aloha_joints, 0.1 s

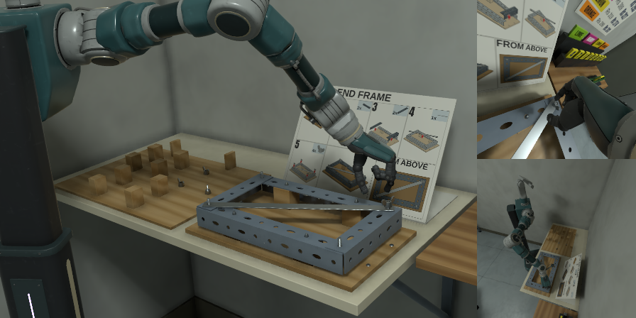R joints 62 119 -114 93 -138 29 -82, 117 -721 104, -2 -1 -100, 17 -99 0, 20, tips 15 22 124, 15 72 125, 6 43 74, -10 42 65, -22 39 59. Torso joints 804. Base. Camera -1122 -646 633, 92 17 -34, 15 -99 -7
[1.082, 2.080, -1.985, 1.631, -2.400, 0.508, -1.438, 0.21, 0.015, 0.022, 0.124, 0.015, 0.072, 0.125, 0.006, 0.043, 0.074, -0.010, 0.042, 0.065, -0.022, 0.039, 0.059, 0.804, 0.000, 0.000, 0.000]

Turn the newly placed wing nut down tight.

[1.126, 2.075, -2.048, 1.605, -2.455, 0.430, -1.457, 0.21, 0.015, 0.022, 0.124, 0.015, 0.072, 0.125, 0.006, 0.044, 0.073, -0.010, 0.041, 0.066, -0.021, 0.039, 0.059, 0.804, 0.000, 0.000, 0.000]
